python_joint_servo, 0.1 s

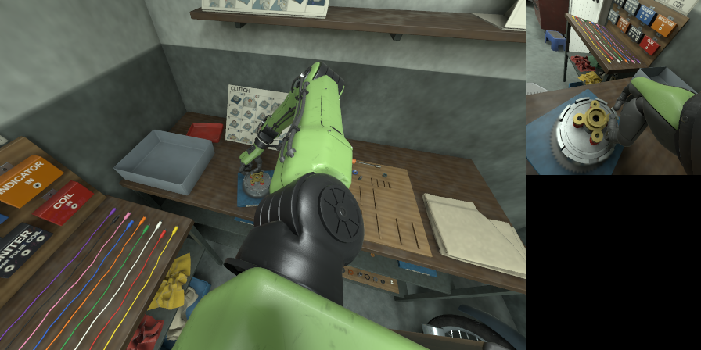R joints -59 99 76 46 64, 327 -494 95, -7 11 -99, 70 72 3, 9, tips 17 29 106, 18 65 108, 7 43 74, -10 40 66. Torso joints 813. Base. Head -66 52. Camera 81 -69 711, 25 -56 -79, -91 -41 0
arm.servo_j([-1.038, 1.724, 1.328, 0.799, 1.116])
arm.gripper.move(0.009)
arm.move_thumb(0.017, 0.029, 0.106)
arm.move_index(0.018, 0.065, 0.108)
arm.move_middle(0.007, 0.043, 0.074)
arm.move_ring(-0.010, 0.040, 0.066)
torso.move(0.813)
base.move(0.000, 0.000, 0.000)
head.move(-1.153, 0.909)

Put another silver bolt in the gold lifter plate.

arm.servo_j([-1.037, 1.725, 1.325, 0.803, 1.117])
arm.move_index(0.017, 0.065, 0.108)
arm.move_middle(0.006, 0.044, 0.074)
torso.move(0.833)
